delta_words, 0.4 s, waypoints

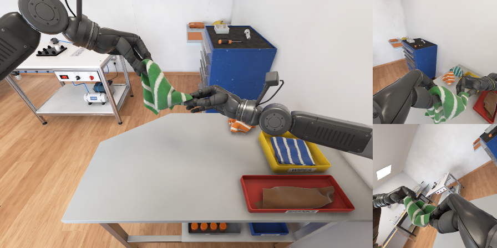R 8 262 379, -99 7 -13, -13 0 99, 0, tips 14 39 125, 20 49 125, 4 47 126, -13 48 121, -28 49 109. L -98 195 420, 60 78 -20, -38 6 -92, 0, tips 16 -37 126, 22 -53 126, 5 -51 127, -13 -47 121, -27 -49 109. Base. Head 0 40. Camera 574, 0 68 73, 100 0 0

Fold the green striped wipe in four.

R right 10 up 18 away 6 tipaway 3 ccw 2 tipright 16t503524490i499488495m501494497r500500500l500500500 L left 10 down 14 near 4 tipnear 3 tipright 5t501472489i498513495m500510495r500501500l500500500 B499500500 E500503
